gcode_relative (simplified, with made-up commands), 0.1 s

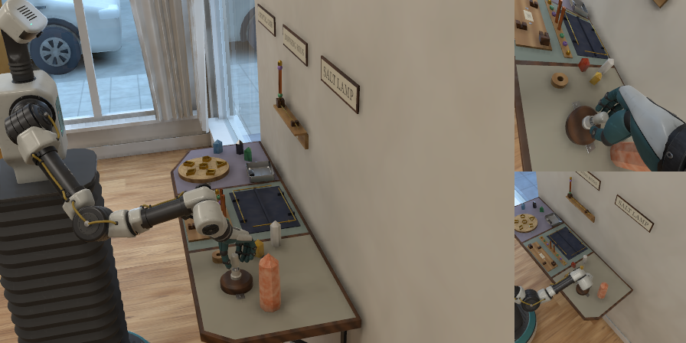R 520 -417 87, 0 -1 -100, 76 65 -1, 31, tips 15 23 124, 21 70 125, 4 70 125, -13 71 122, -28 72 109. Base. Camera 330 -1784 1049, 17 88 -44, 98 -21 -4

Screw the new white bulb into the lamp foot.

G91 G1 X1.0 Y-0.8 Z-0.8 A0.2 B0.0 C8.5 S15.1
M100 (thumb) 0.0 1.0 0.0
